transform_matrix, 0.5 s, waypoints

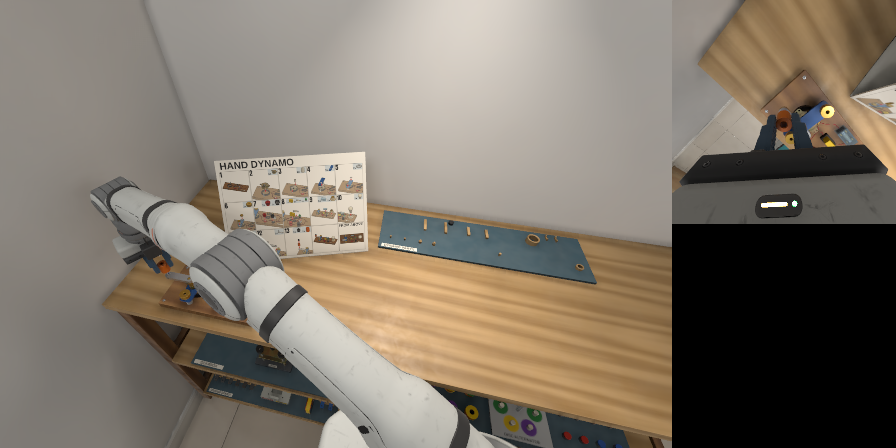R 357 699 120, 3 4 -100, 80 -60 0, 21. Base. Camera 3 169 730, 69 16 -71, 23 -97 0
matrix: 0.596 0.803 0.033 0.357 0.802 -0.596 0.040 0.699 0.052 0.002 -0.999 0.120; gripper: 0.021
base: 0.000 0.000 0.000

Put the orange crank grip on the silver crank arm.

matrix: 0.596 0.803 0.033 0.356 0.802 -0.597 0.040 0.698 0.052 0.002 -0.999 0.103; gripper: 0.018
